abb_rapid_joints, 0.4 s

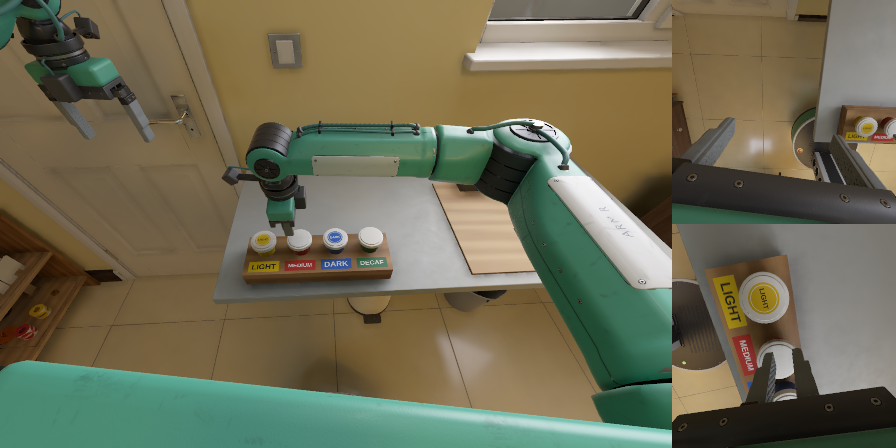R joints 90 0 -92 91 84 -87 -6, 502 150 123, 9 2 -100, 99 14 9, 20. L joints 116 69 -97 96 -79 106 -151, 544 465 311, 0 0 -100, 0 -100 0, 110. Torso joints 649. Base. Camera 132 10 576, 65 6 -76, 9 -100 0
T_ROB_R: MoveAbsJ [89.6,-0.4,-92.0,91.2,84.3,-87.0,-6.2], vmax, fine, tool0;
T_ROB_R: g_MoveTo 20.0;
T_ROB_L: MoveAbsJ [115.6,68.7,-96.8,96.4,-78.8,105.8,-151.2], vmax, fine, tool0;
T_ROB_L: g_MoveTo 110.0;
Set_torso [648.8];
Set_base [0.0,0.0,0.0];

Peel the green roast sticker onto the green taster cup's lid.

T_ROB_R: MoveAbsJ [90.4,13.2,-95.5,103.9,72.6,-82.8,-5.6], vmax, fine, tool0;
T_ROB_L: MoveAbsJ [114.9,69.1,-97.2,97.0,-79.2,104.9,-151.3], vmax, fine, tool0;
Set_torso [657.0];
